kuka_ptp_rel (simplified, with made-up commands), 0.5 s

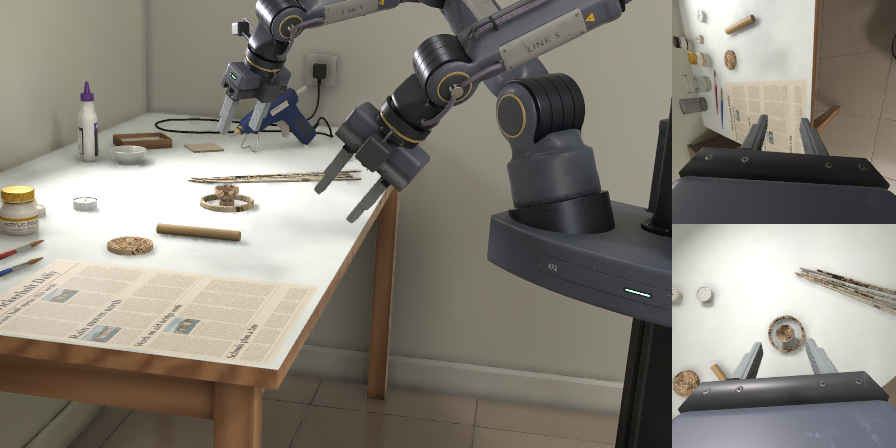R joints 107 35 82 92 99 -69 79, 292 -670 157, 0 -45 -89, -100 0 0, 62. L joints -40 53 -4 80 14 30 51, 497 -215 150, 20 -56 -81, -36 72 -59, 46. Torso joints 432. Camera 1366 626 463, -69 -67 -28, -71 71 5

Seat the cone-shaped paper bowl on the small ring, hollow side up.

END
